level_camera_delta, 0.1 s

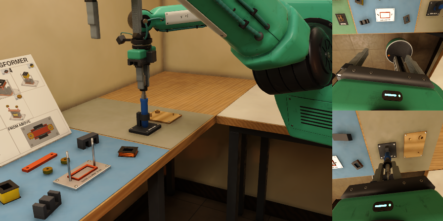R -82 301 1184, 0 100 0, 44 0 90, 25. L -108 83 811, 0 100 0, 66 0 76, 110. Base. Camera 466, -1 32 95, 100 2 0

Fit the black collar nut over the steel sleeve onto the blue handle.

R500513499500500500475 L500500500500500500500 B500500500
